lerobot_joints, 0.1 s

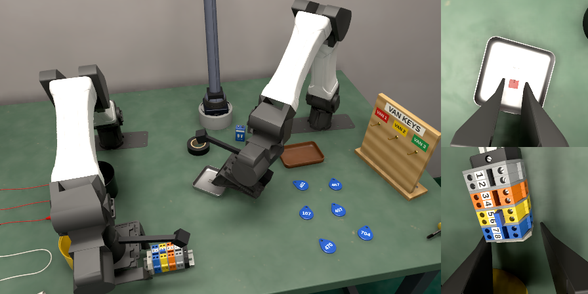R joints 6 46 65 80 83 93, 467 -189 24, -20 10 -97, 98 6 -19, 59. L joints 41 22 110 43 64 102, 262 -26 23, -23 -38 -90, -86 50 1, 23. Camera 869 -88 664, -74 9 -66, 12 99 -1
{"right_j1.pos": 6.4, "right_j2.pos": 45.8, "right_j3.pos": 65.2, "right_j4.pos": 79.9, "right_j5.pos": 82.9, "right_j6.pos": 92.8, "right_grip.pos": 78, "left_j1.pos": 41.0, "left_j2.pos": 21.9, "left_j3.pos": 110.2, "left_j4.pos": 43.4, "left_j5.pos": 64.0, "left_j6.pos": 102.1, "left_grip.pos": 31}

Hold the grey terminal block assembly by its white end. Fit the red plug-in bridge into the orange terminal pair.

{"right_j1.pos": 6.5, "right_j2.pos": 45.8, "right_j3.pos": 64.7, "right_j4.pos": 80.1, "right_j5.pos": 83.0, "right_j6.pos": 93.0, "right_grip.pos": 78, "left_j1.pos": 41.1, "left_j2.pos": 21.9, "left_j3.pos": 110.4, "left_j4.pos": 42.6, "left_j5.pos": 64.0, "left_j6.pos": 102.3, "left_grip.pos": 31}
